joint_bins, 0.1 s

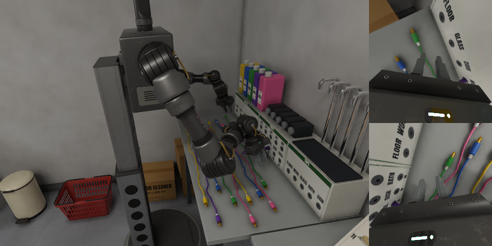R joints 23 20 -59 98 50 -97 67, 506 -207 83, 34 -24 -91, -84 -52 -18, 26. L joints 30 36 -34 87 -66 -62 143, 562 363 86, 39 17 -91, 71 -68 18, 26. Torso joints 927. Base. Camera 16 -959 745, 15 87 -46, 98 -20 -6

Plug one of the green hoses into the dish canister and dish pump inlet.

133 131 120 124 133 120 147 61 128 126 132 121 129 124 136 61 128 128 128 128
